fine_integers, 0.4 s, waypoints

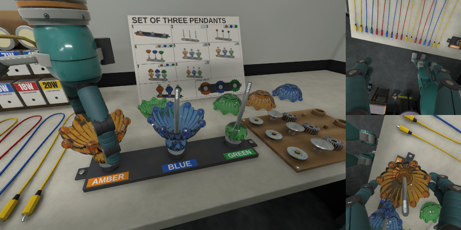R 402 30 94, 0 0 -100, 93 36 0, 108, tips 0 -63 145, 12 62 146, -12 62 147. L 335 372 292, 0 0 -100, 7 -100 0, 126, tips 0 75 145, 12 -74 147, -12 -74 147. Base. Head -18 32. Camera 193 -27 242, 80 -26 -53, -31 -95 0
40208,2952,9448,-17759,-25880,47,10799,0,-6343,14532,1152,6152,14647,-1152,6180,14671,33521,37184,29206,31389,1097,-42,12610,0,7514,14545,1152,-7406,14654,-1151,-7406,14654,0,0,0,-3117,5633

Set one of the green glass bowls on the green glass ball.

40371,2788,11544,-17648,-25955,48,10801,0,-6255,14536,1152,6139,14636,-1151,6169,14640,33522,37181,29212,31387,1095,-39,12610,0,7514,14544,1152,-7406,14654,-1151,-7406,14654,8,-25,-2,-3114,5631
